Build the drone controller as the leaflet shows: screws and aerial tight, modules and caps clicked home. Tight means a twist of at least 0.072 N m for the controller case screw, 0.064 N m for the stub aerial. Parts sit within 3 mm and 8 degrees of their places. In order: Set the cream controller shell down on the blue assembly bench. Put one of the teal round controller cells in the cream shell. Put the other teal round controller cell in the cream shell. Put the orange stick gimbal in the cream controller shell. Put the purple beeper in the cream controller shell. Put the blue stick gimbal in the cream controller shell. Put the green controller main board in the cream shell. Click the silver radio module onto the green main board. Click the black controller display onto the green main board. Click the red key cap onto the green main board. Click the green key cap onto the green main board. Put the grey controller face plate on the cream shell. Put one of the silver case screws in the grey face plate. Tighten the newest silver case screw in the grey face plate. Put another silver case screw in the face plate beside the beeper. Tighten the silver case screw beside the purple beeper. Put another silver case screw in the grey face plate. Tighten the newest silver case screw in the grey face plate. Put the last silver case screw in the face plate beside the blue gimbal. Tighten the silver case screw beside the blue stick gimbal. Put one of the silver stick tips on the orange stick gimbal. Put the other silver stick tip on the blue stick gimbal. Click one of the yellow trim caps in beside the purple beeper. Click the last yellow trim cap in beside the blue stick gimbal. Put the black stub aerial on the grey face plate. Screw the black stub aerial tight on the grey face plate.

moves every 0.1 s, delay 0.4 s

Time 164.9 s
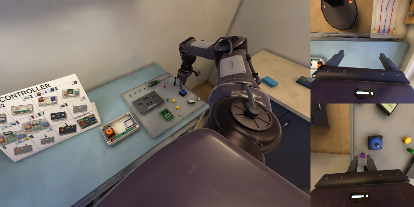C552 R545653412500600500431500428027e559555344 L397606230500600500415500447110e393525158 E454552

hold
R499498498
hold
hold
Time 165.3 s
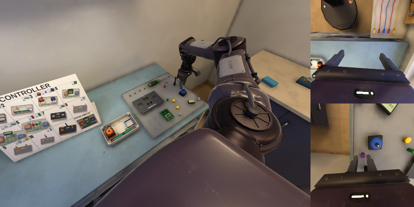C552 R545653412500600500431500428027e559555344 L397606230500600500415500447110e393525158 E454552

hold
hold
hold
hold
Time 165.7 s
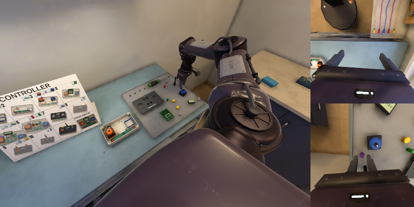C552 R545653412500600500431500428027e559554344 L397606230500600500415500447110e393525158 E454552

R500505498
R501510499
R501511499
R500509498
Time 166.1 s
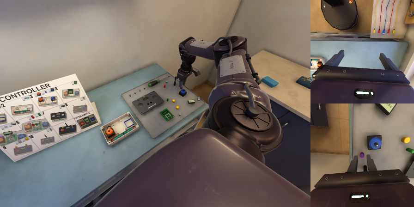C552 R545653412500600500431500428027e559554344 L397606230500600500415500447110e393525158 E454552

R499504498
hold
hold
R500499499501500500473
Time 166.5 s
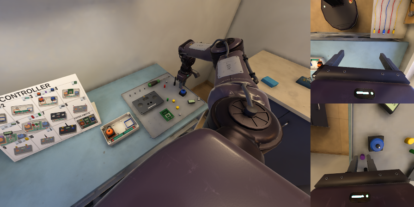C552 R545657412500600500431500428027e558556345 L397606230500600500415500447110e393525158 E454552

hold
hold
R500498498
hold
